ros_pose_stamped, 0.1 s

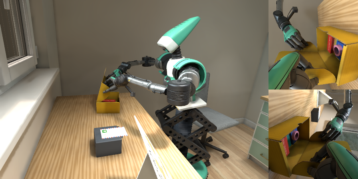R 550 -96 148, 80 15 -58, -16 99 5, 0, tips 16 34 123, 21 47 124, 6 46 123, -12 49 120, -27 47 109. L 558 82 149, 80 -16 -58, 17 98 -4, 0, tips 14 -35 123, 21 -47 125, 4 -48 121, -12 -53 120, -27 -50 109. Base. Camera 468 1101 495, -9 -95 -31, -100 8 5
right_pose: {position: {x: 0.5498, y: -0.0963, z: 0.1477}, orientation: {x: -0.059, y: 0.886, z: 0.056, w: 0.456}}
right_gripper: {position: 0.0000}
right_thumb: {thumb_x: 0.0157, thumb_y: 0.0344, thumb_z: 0.1232}
right_index: {index_x: 0.0208, index_y: 0.0466, index_z: 0.1244}
right_middle: {middle_x: 0.0056, middle_y: 0.0464, middle_z: 0.1229}
right_ring: {ring_x: -0.0123, ring_y: 0.0488, ring_z: 0.1199}
right_little: {little_x: -0.0271, little_y: 0.0470, little_z: 0.1090}
left_pose: {position: {x: 0.5576, y: 0.0823, z: 0.1495}, orientation: {x: 0.065, y: 0.885, z: -0.058, w: 0.457}}
left_gripper: {position: 0.0000}
left_thumb: {thumb_x: 0.0140, thumb_y: -0.0351, thumb_z: 0.1232}
left_index: {index_x: 0.0207, index_y: -0.0474, index_z: 0.1247}
left_middle: {middle_x: 0.0042, middle_y: -0.0478, middle_z: 0.1214}
left_ring: {ring_x: -0.0124, ring_y: -0.0528, ring_z: 0.1201}
left_little: {little_x: -0.0269, little_y: -0.0496, little_z: 0.1089}
base: {forward: 0.0000, left: 0.0000, turn_left: 0.000}

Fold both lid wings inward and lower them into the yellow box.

right_pose: {position: {x: 0.5352, y: -0.0948, z: 0.1272}, orientation: {x: -0.060, y: 0.878, z: 0.055, w: 0.471}}
right_thumb: {thumb_x: 0.0204, thumb_y: 0.0630, thumb_z: 0.1104}
right_index: {index_x: 0.0181, index_y: 0.0258, index_z: 0.1130}
right_middle: {middle_x: 0.0052, middle_y: 0.0414, middle_z: 0.1199}
right_ring: {ring_x: -0.0122, ring_y: 0.0488, ring_z: 0.1199}
right_little: {little_x: -0.0270, little_y: 0.0468, little_z: 0.1089}
left_pose: {position: {x: 0.5423, y: 0.0792, z: 0.1274}, orientation: {x: 0.069, y: 0.877, z: -0.059, w: 0.471}}
left_thumb: {thumb_x: 0.0199, thumb_y: -0.0643, thumb_z: 0.1102}
left_index: {index_x: 0.0183, index_y: -0.0253, index_z: 0.1127}
left_middle: {middle_x: 0.0044, middle_y: -0.0460, middle_z: 0.1198}
left_ring: {ring_x: -0.0124, ring_y: -0.0527, ring_z: 0.1201}
left_little: {little_x: -0.0270, little_y: -0.0500, little_z: 0.1089}
base: {forward: 0.0001, left: 0.0002, turn_left: 0.000}
